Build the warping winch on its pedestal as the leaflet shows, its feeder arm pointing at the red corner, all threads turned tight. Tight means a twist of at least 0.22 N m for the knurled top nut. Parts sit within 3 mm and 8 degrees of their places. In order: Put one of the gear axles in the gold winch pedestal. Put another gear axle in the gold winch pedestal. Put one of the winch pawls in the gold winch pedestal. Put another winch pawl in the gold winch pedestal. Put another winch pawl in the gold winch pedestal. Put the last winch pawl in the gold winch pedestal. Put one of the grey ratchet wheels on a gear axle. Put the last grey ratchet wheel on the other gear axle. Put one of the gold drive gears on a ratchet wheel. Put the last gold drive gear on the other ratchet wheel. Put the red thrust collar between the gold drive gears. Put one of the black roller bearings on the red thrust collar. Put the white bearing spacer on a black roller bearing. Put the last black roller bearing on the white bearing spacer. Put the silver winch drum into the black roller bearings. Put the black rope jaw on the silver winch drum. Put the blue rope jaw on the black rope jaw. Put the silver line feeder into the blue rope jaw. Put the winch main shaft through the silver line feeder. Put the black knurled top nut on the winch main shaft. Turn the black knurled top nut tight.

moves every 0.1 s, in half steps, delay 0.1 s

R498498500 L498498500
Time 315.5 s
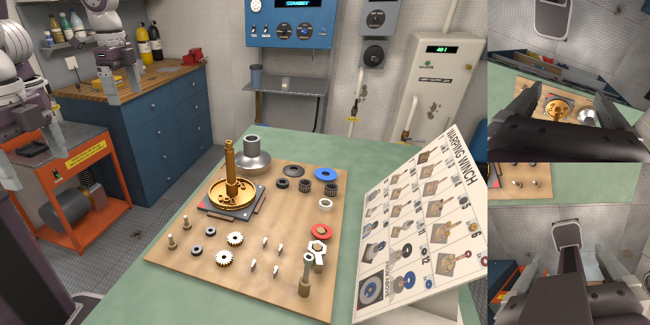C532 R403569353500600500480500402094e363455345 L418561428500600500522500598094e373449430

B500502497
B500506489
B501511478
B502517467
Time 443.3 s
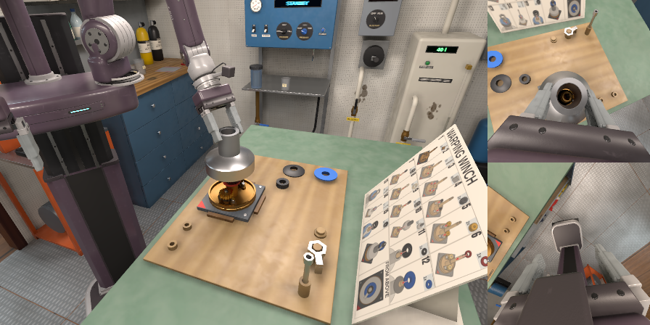C532 R390569350500600500414500449094e356455374 L486584410534583456421499438058e445470439

hold
L497496500
L499500501
L497502503
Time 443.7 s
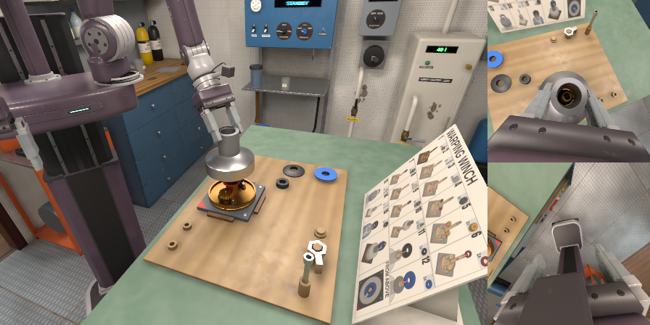C532 R390569350500600500414500449094e356455374 L486584410534583456421499438058e445470439

L496504502
L496504502
L494504500
L496504502
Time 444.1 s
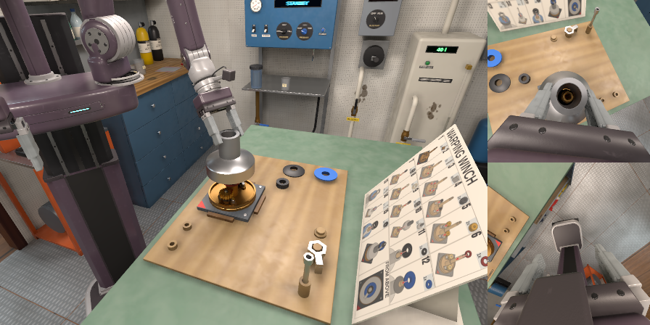C532 R390569350500600500414500449094e356455374 L486587410534583456421499438058e446471439

L496506502
L496506502499498499500
L496504502
L493504502
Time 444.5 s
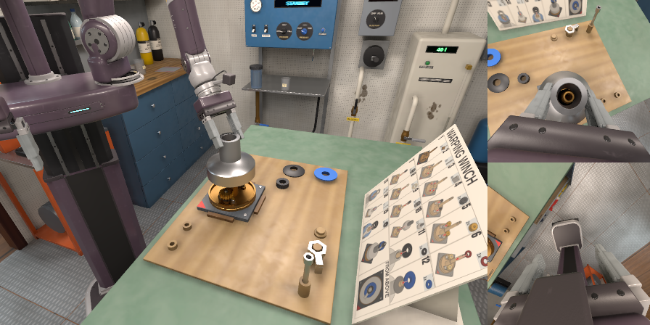C532 R390569350500600500414500449094e356455374 L486589410535582455422499438058e447474439

L494504503
L496504502
L496504502
L496504502
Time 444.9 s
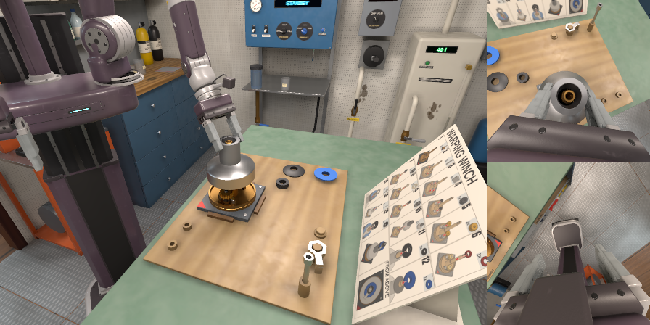C532 R390569350500600500414500449094e356455374 L486591410535583456422499438058e448476439

L496504502
L496504502
L493506502
L493506502
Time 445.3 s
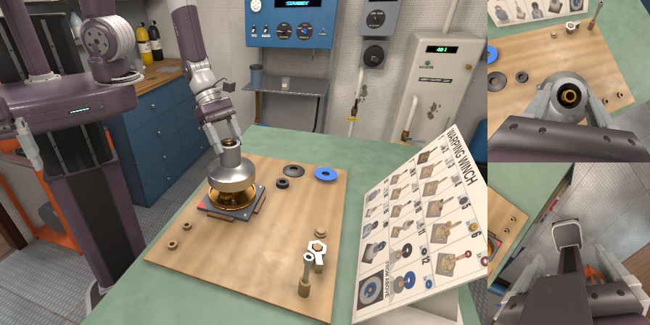C532 R390569350500600500414500449094e356455374 L486594410535582455422499438058e449478438

L496504502
L499504501
L496506502
L493506502
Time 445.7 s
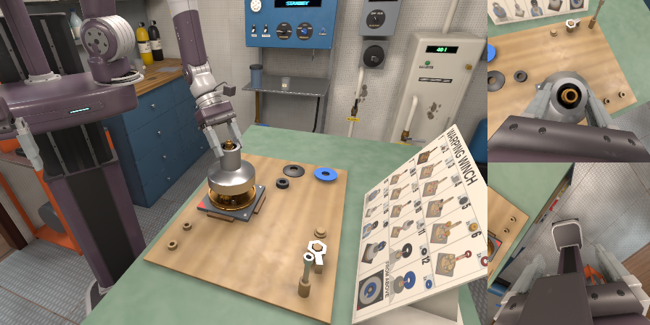C532 R390569350500600500414500449094e356455374 L486596410535582455422499438058e451480438

L496504502
L496504502
L496504502
L496504502
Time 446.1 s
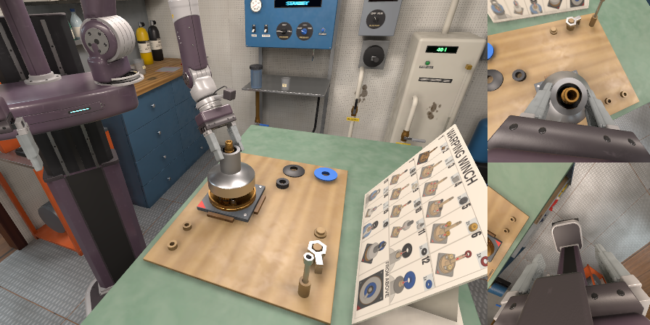C532 R390569350500600500414500449094e356455374 L486599410535583455422499438058e452482438

L496504502
L496506502
L496506502
L496504502
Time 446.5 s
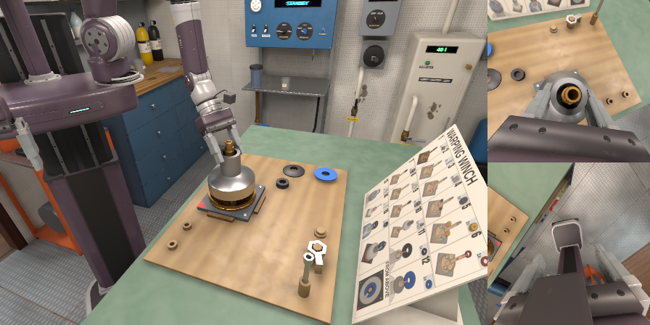C532 R390569350500600500414500449094e356455374 L486601410535582455422499438058e453484438

L496504502
L496504502
L496504502
L496504502
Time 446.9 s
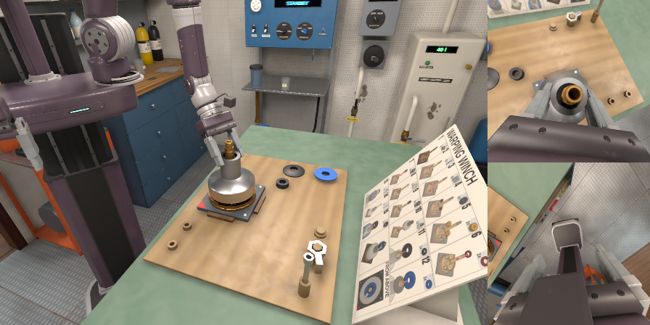C532 R390569350500600500414500449094e356455374 L486603410535583455422499438058e454486438

hold
hold
L496494502
hold
L497498500499500499510
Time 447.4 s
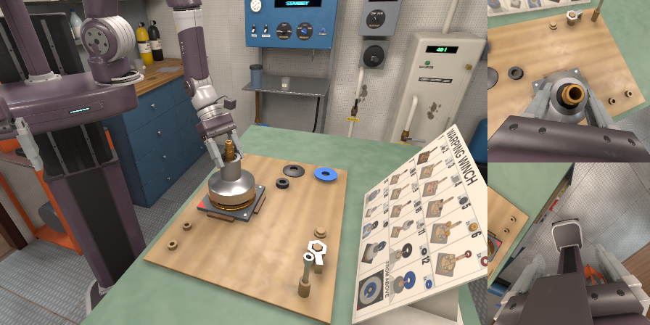C532 R390569350500600500414500449094e356455374 L486604410535583456422499438058e454488438

L497496500499502499509
L493494505
L488478513500500500500
L480460525501500501520
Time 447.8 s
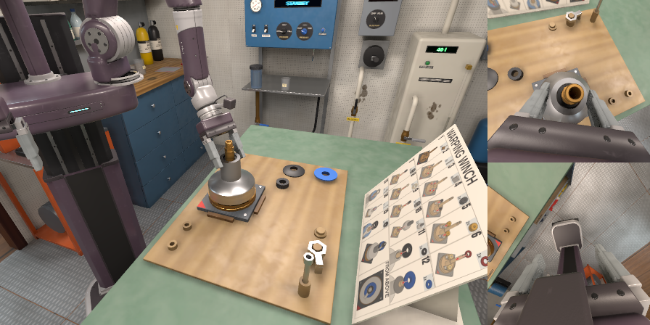C532 R389569350500600500414500449094e357455374 L486604410535582455421499438067e454487438

L479452543504502501500
L487460561509504503500
L510486580517506508500
L539512588523510513500
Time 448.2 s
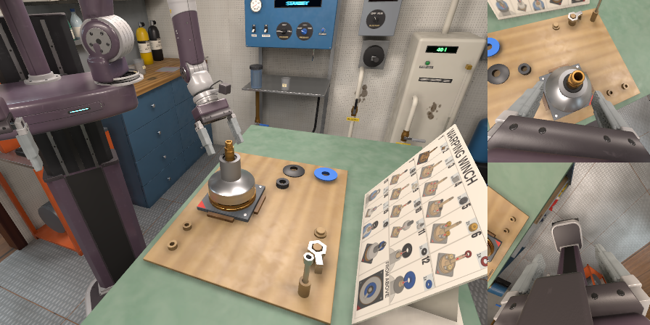C532 R389569350500600500414500449094e357455374 L483596418534584457421501439087e450479444

L568538571526512513500
L587552548524512512500
L593558535524512512500
L590556532524510512500
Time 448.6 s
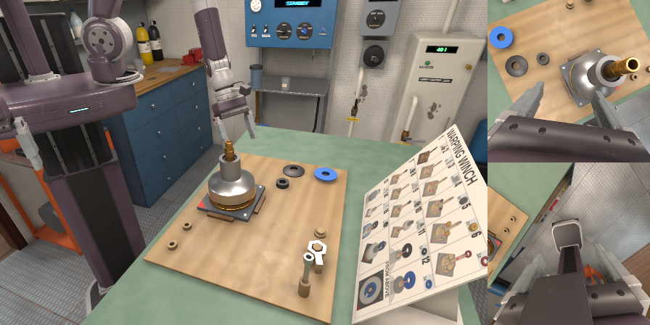C532 R389569350500600500414500449094e356455374 L495602432523592468416503446087e463481449

L582550530522510512500
L576546527520510511500
L575546528520510511500
L577546528522510509500
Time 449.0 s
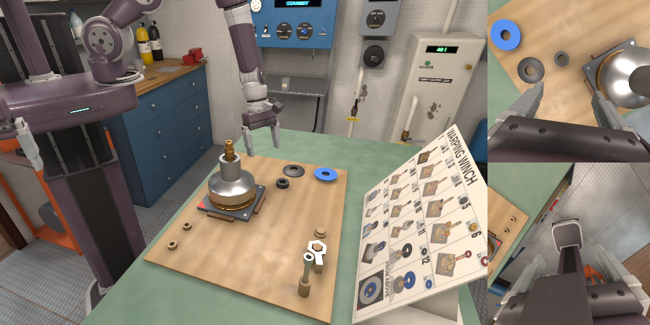C532 R390569350500600500414500449094e356455374 L513613438512597481411502454087e480491448

L582546530522510509500
L583548531520510511500
L573548530519510509500
L548546522514506505500
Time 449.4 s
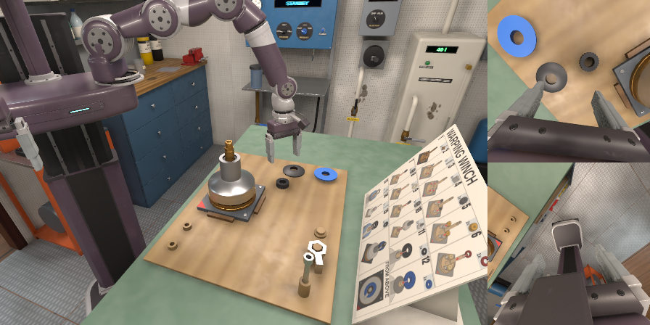C532 R389569350500600500414500449094e356455374 L531623444503600493408500462087e488509447

L522536512
L506518503
hold
hold
